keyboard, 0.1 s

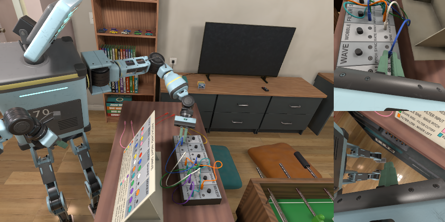R -377 596 610, 33 85 41, 77 0 -63, 0. L 127 705 798, -13 62 -77, -99 0 17, 9. Base. Camera 781, 4 55 83, 100 -7 0

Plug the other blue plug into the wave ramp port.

L> f2 x9
